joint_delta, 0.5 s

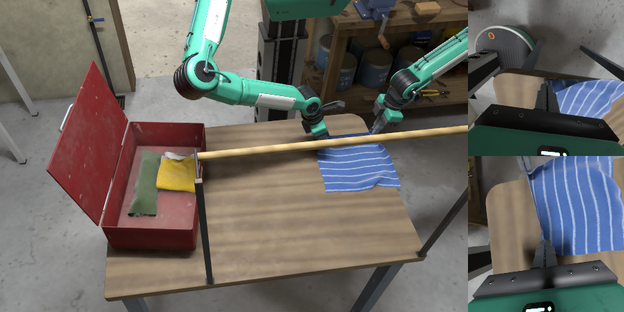R joints 68 22 -118 109 -132 40 15, 384 35 47, 1 43 -90, 100 -2 0, 2. L joints 65 56 -115 120 54 -49 162, 371 225 44, 0 -21 -98, 100 -5 1, 2. Torso joints 809. Base. Camera 1270 -420 1091, -63 10 -77, 16 99 0

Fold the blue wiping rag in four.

R485503499501480501508501 L459504531499479486496501 T502 B500500500
